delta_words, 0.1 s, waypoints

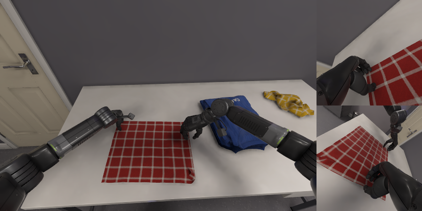R 156 605 392, 5 100 1, -100 5 7, 19, tips 15 30 124, 21 64 125, 4 64 125, -13 65 121, -28 66 109. L -210 649 500, 0 100 3, 9 3 -100, 38, tips 15 -20 124, 21 -73 125, 4 -73 125, -13 -74 122, -27 -76 109. Base. Head -3 45. Camera 1485, 0 70 71, 100 0 0

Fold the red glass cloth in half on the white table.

R left 7 up 2 near 38 tipnear 1 ccw 2 tipright 3 open 8t500495500i500505500m500505500r500505500l500506500 L left 2 down 2 near 1 tipaway 0 open 2t499502500m500500500l500501500 B500500500 E501502
